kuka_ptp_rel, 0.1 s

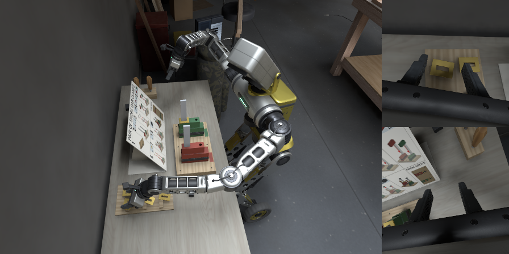R joints 147 78 -117 122 -88 97 61, 385 -358 266, 40 -15 -91, -34 -94 0, 49. L joints 77 26 -74 45 -98 45 -11, 730 206 75, 63 -30 -72, -43 -90 1, 64. Torso joints 300. Base. Camera 615 790 1102, -20 -65 -74, -95 30 -1

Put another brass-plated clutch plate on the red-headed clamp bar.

R: PTP_REL {A1 0.00, A2 0.06, A3 -0.01, A4 0.00, A5 -0.02, A6 0.00, A7 -0.04}
L: PTP_REL {A1 -0.55, A2 -0.25, A3 0.01, A4 -0.47, A5 0.03, A6 -0.59, A7 -0.39}
